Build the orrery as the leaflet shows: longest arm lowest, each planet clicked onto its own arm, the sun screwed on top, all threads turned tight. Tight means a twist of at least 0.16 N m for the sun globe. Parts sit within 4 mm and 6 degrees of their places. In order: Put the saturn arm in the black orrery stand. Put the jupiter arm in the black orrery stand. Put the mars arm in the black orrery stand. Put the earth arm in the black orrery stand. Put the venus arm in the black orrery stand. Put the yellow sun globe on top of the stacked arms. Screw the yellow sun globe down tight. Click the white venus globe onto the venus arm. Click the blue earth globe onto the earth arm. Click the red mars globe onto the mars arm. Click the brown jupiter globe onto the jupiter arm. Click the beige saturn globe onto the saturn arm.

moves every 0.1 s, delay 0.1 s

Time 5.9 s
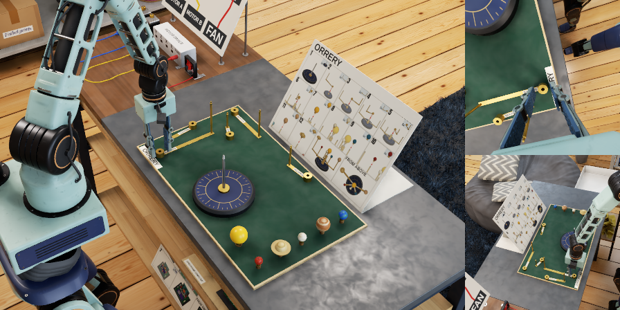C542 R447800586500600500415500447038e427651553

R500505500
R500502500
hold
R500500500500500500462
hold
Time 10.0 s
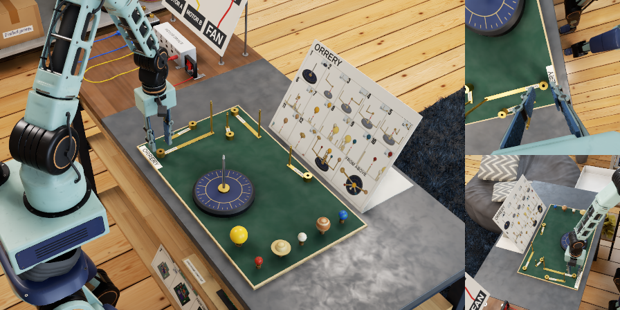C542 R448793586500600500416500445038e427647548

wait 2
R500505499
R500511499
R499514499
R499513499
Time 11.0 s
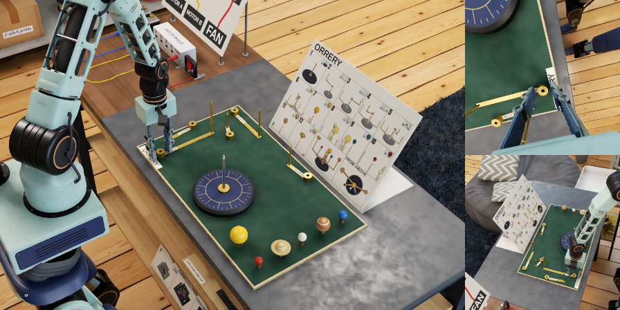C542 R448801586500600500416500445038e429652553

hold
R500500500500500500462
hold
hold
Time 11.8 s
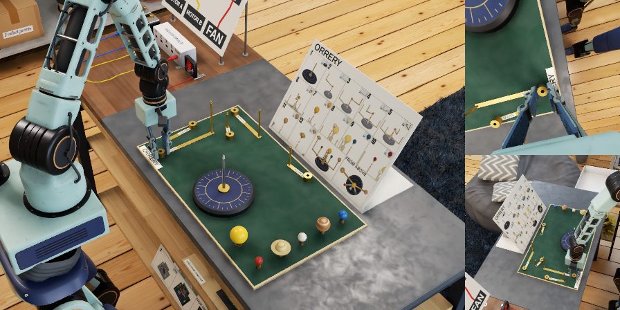C542 R448801586500600500416500445023e429652553

hold
R500493500
R501485500
R504474497500496500500
R508466492500492500500
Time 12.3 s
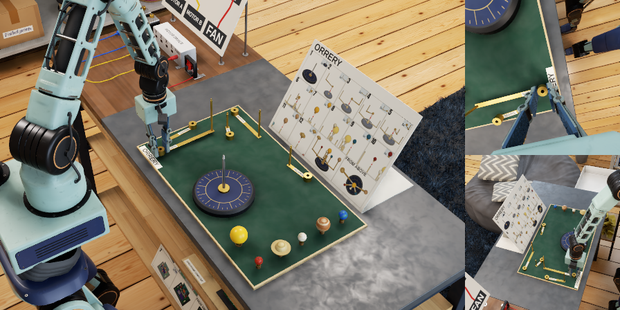C542 R448796586500600500417500445023e428648548

R519466483500489500500
R530470474500487500500
R535474469500487500500e507486468
R537474467500487500500e504488470
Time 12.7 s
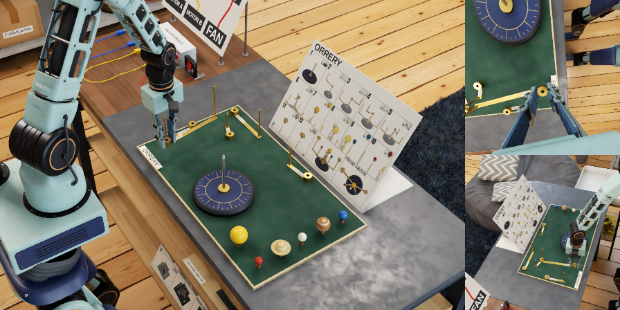C542 R459781576500600501429500429023e430640534

R537475467499488500500
R537475468499488500500
R536475469499487499500
R536475468500487499500
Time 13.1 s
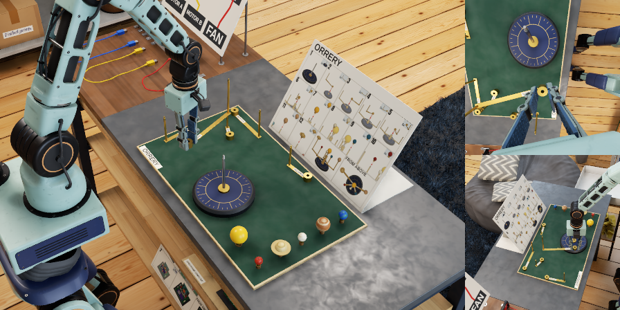C542 R475770562500600500444500417023e431636522

R534476469500488499500
R531479472500489499500
R524484479499492500500
R517488486500495500500
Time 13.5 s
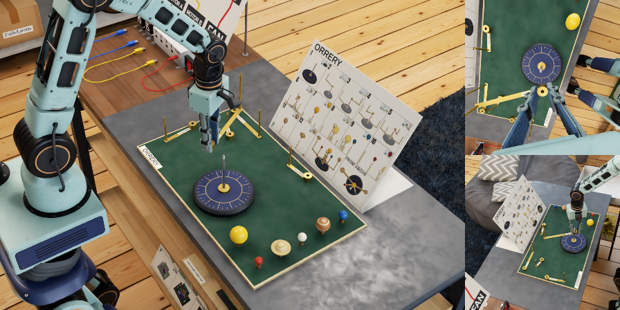C542 R487762551500600500457500410023e432634514

R509494493500497499500
R502498498500499499500
hold
hold
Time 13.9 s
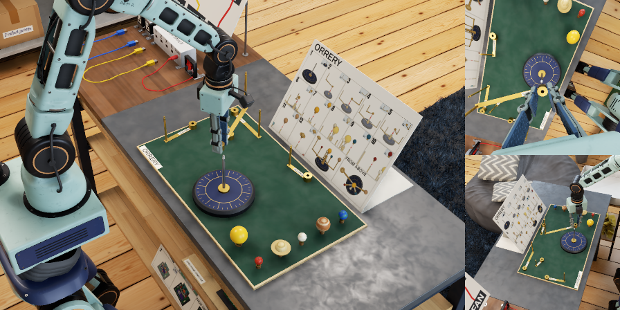C542 R491760548500600500460500408023e432634514

hold
hold
hold
R504504499
R507508497
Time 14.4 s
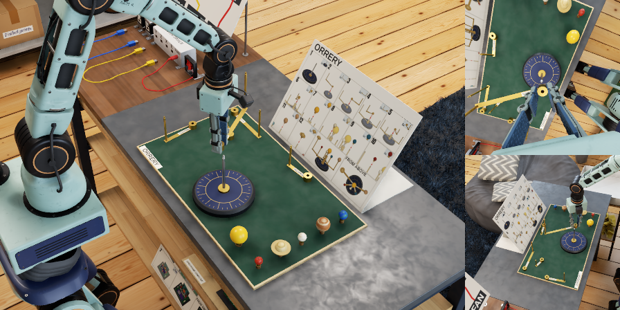C542 R491760548500600500460500408023e433635514

R507510497
R504510498
R502510499
R501510500
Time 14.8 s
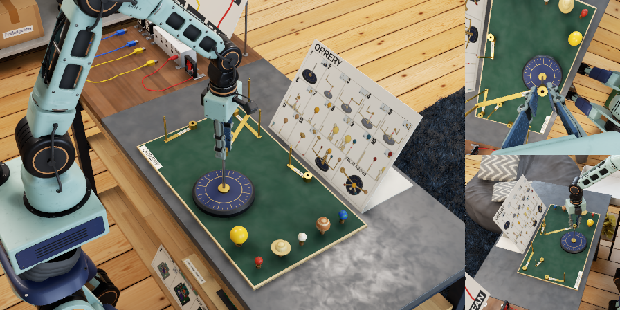C542 R493765547500600500460500408023e437636515

R500510500
R499509500
R499505500
hold
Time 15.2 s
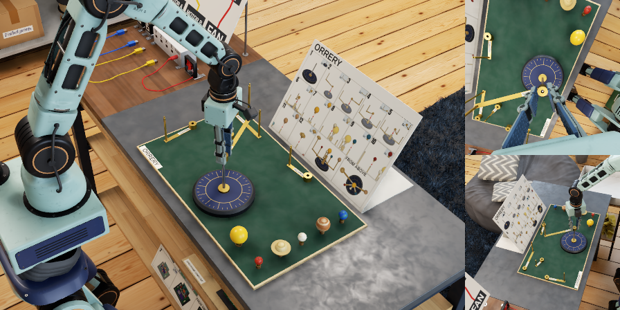C542 R493769547500600500460500408023e439637516

hold
R500507500
R500517500
R500531500
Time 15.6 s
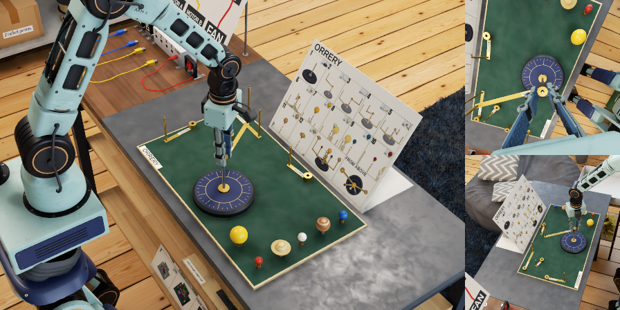C542 R493774547500600500460500408023e441639517

R500538500
R500538500
R500532500
R500522500
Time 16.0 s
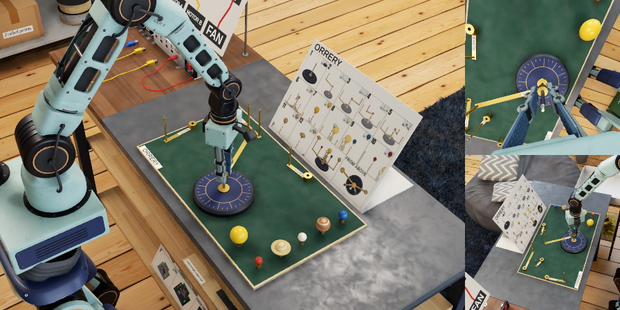C542 R493789547500600500460500408023e451646522

R500514499
R500511499
R500510500500500500515
hold
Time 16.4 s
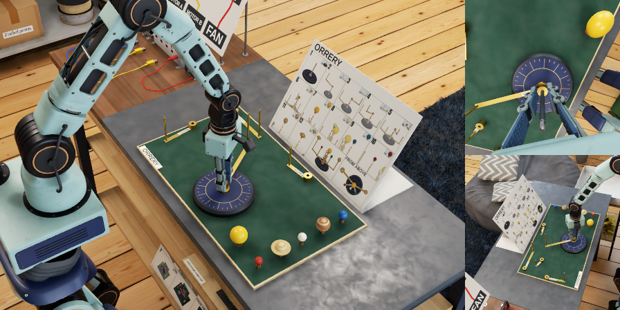C542 R493794547500600500460500408024e454649523

R500501500
hold
hold
hold
R500493500
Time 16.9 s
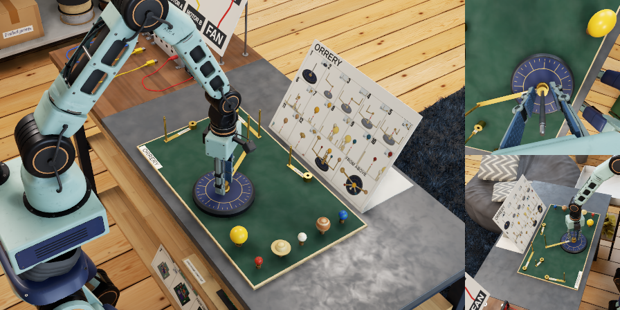C542 R493794547500600500460500408038e454649523

R500483500
R500469500500499500500e480484493
R500459500500497500500
R500451500500493500500
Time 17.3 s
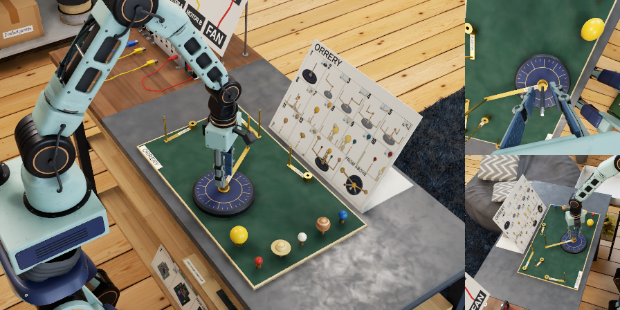C542 R493782547500600500462500407038e446643520

R500449501500490500500
R501451508500488501500
R501459518499486501500
R504477534499485501500
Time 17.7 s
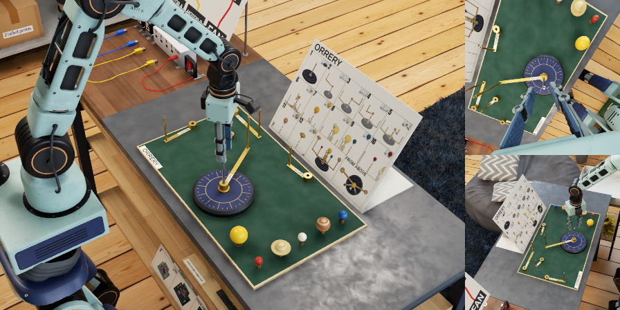C542 R493761551501600500479500402038e436636514

R505498545500486500500
R505511551500487500500
R505515550500489500500
R505517550500489500500
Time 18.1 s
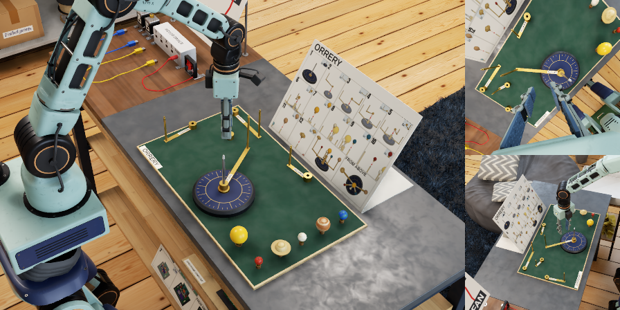C542 R495763571500600499498499400038e443642523

R505517550501489500500
R505516550501489500500
R505516549501489499500e513525531
R505517550501489499500
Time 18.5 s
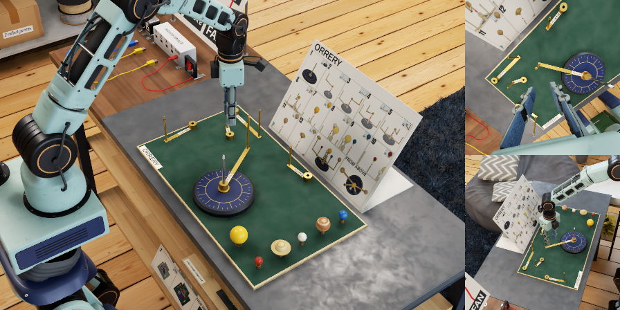C542 R498770592499600499515500401038e451653536

R505516551501489499500
R505516550501489499500
R505516550501489499500
R505517550501488500500
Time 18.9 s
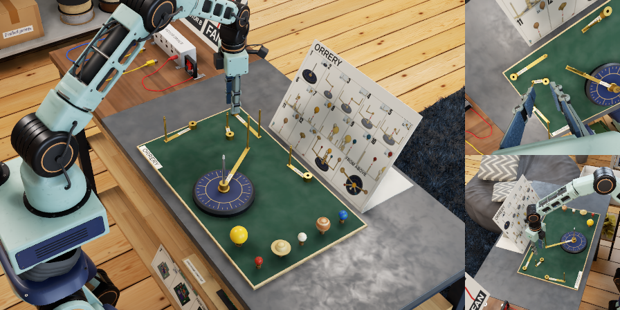C542 R500777614500600499531500405038e456668550

R505519548501489500500
R504525539501491499500
R502530530501493499500
R502528517
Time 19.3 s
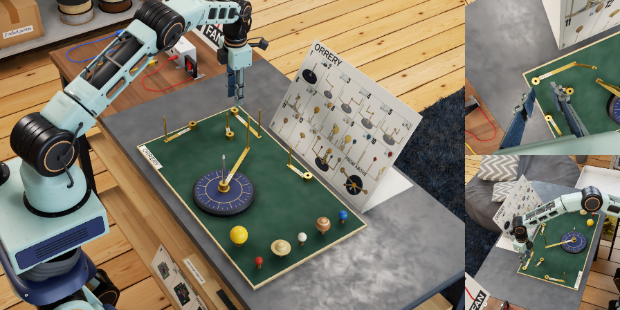C542 R501789632499600499544500410038e458688562

R502521507501499499500
R501510502
R500503500
hold
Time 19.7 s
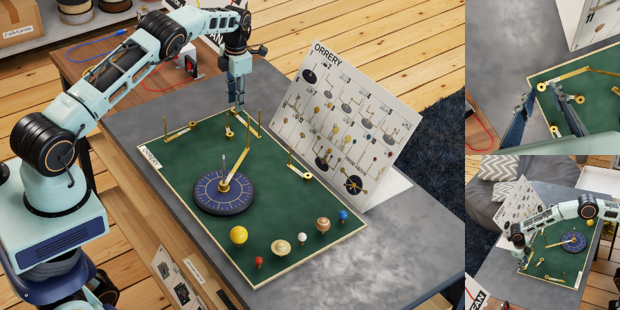C542 R502793633500600500545500411038e458693563

hold
hold
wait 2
R500505501
R499510502
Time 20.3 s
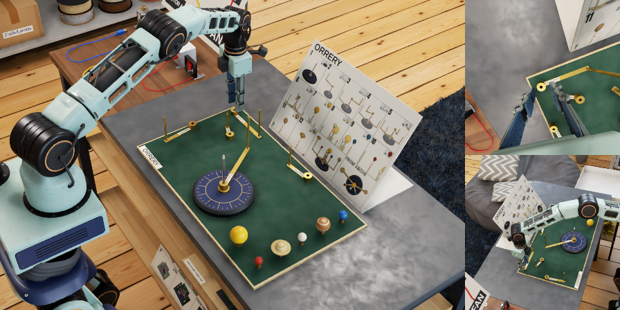C542 R502793633500600500545500411038e458693563

R499513502
R499512502
R500511501
R500509500
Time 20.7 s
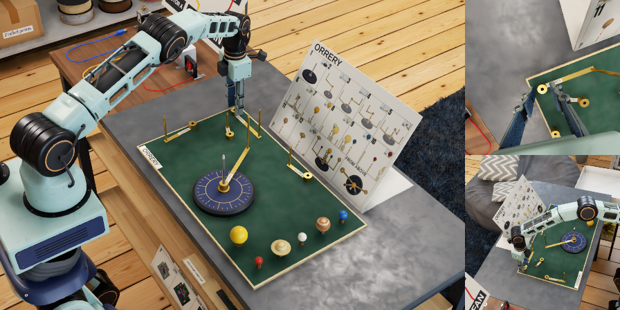C542 R501798634500600500545500411038e458696564

R500506500
hold
hold
R500500499500500500462
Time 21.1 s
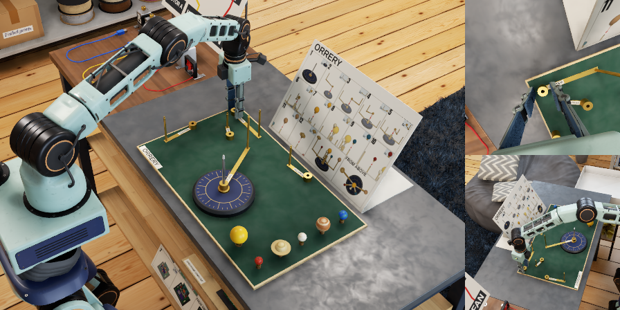C542 R501800634500600500545500411038e459697565

hold
hold
hold
hold
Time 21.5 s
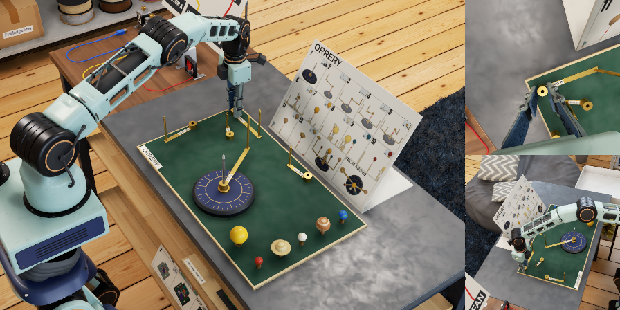C542 R501800634500600500545500411023e459697564

hold
hold
hold
R500494501
R500486501
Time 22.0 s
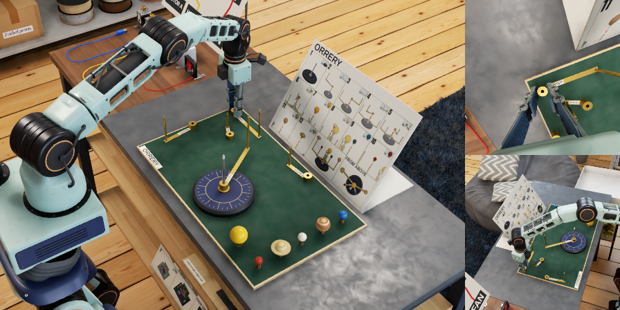C542 R501800634500600500545500411023e459697564

R500474500
R500465499
R500455500500503500500
R499451500499505500500
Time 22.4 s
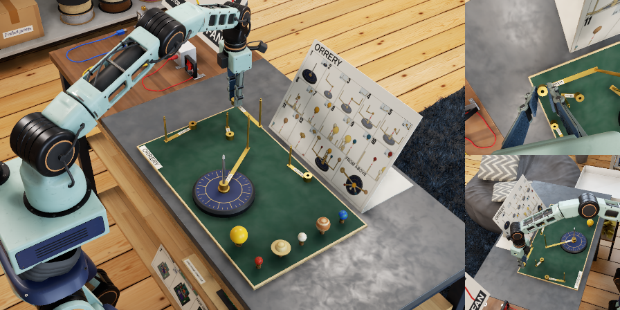C542 R502785634500600501543501410023e457689562

R500448500499507500500
R500448498499508500500
R499451489500509500500
R497458478500510501500
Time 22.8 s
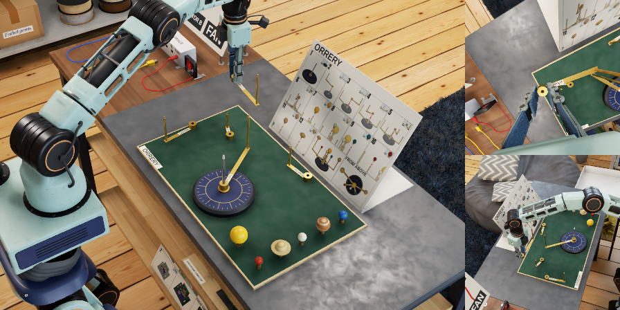C542 R501764632501600500532500405023e455678559

R496472463500510501500
R495488453499509501500
R493498448499508500500e488459467
R493500448499508500500e487465470
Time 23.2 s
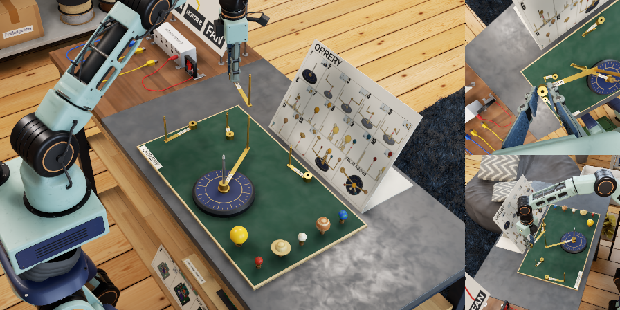C542 R499756614500600501519501402023e451659545

R493501448499508501500e487469470
R494501448499508501500
R494502448499507501500
R493502449499507500500
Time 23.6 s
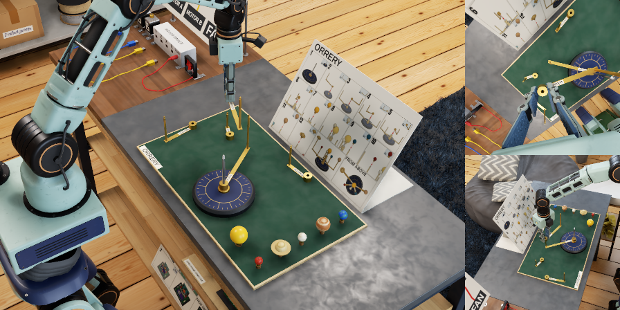C542 R496757591500600501507501400023e445646532

R493501449499508500500
R493501448499508501500
R494501449499508501500
R494502449499508500500
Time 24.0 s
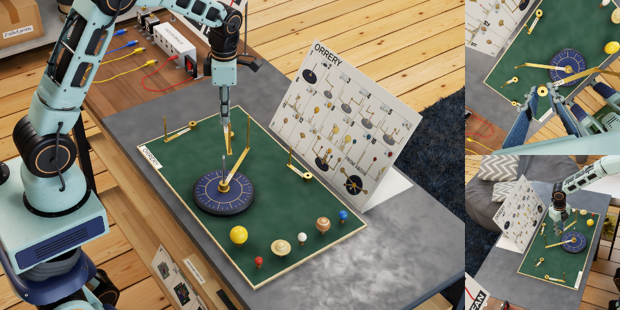C542 R493758566500600501494501400023e439639520

R493501451499507500500
R494501455499506500500
R496501467499505501500
R497501478499504501500
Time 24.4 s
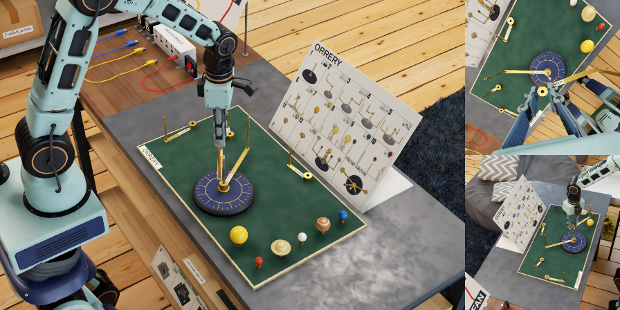C542 R491759550500600501486501401023e433634513

R499500489
hold
hold
hold
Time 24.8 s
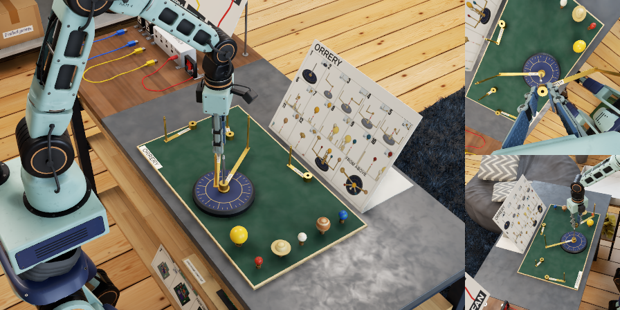C542 R490759547500600500484500401023e432634512

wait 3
R504504500
R507509500
R507512499
R504511499
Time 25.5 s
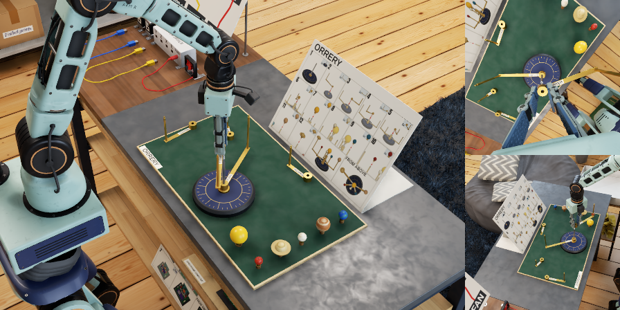C542 R492762547500600500484500401023e436635513

R502510500
R501510500
R500510500
R500509500
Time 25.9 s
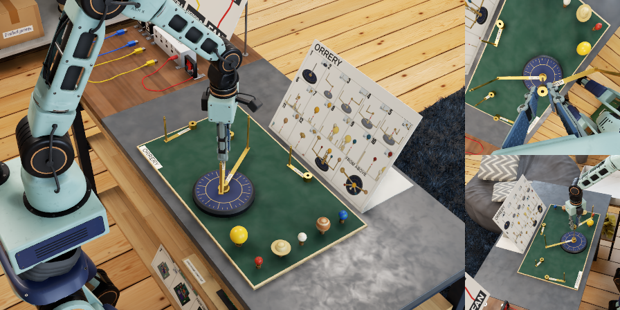C542 R493766547500600500484500401023e439637514

R500505500
hold
hold
R500507500
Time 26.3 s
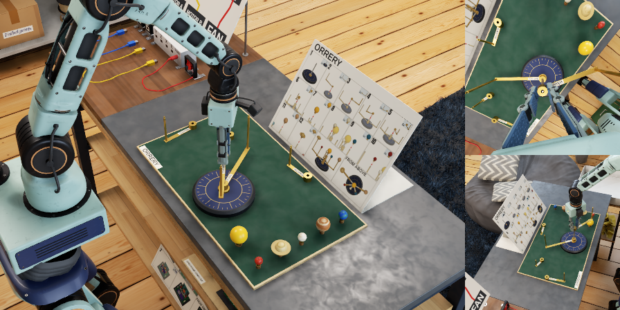C542 R493768547500600500484500401023e439637514

R500516500
R500526500
R500532500
R500532500
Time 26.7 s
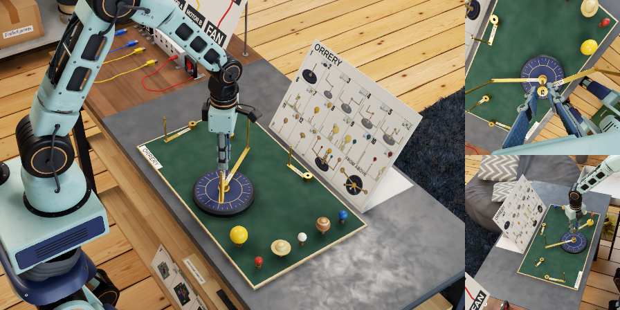C542 R493777547500600500484500401023e446642517

R500526500
R500517500
R500511500
R500509499
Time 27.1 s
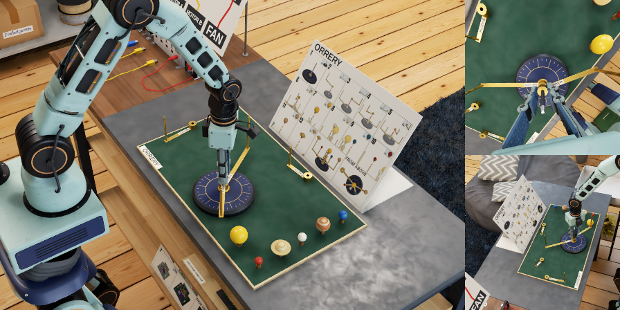C542 R493787547500600500484500401023e451646520

R500509499500500500515
hold
hold
R499501500
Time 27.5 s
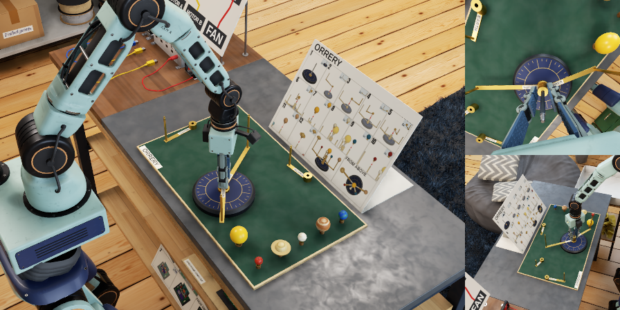C542 R493790547500600500484500401036e453647520

hold
hold
hold
R500492500e493496500
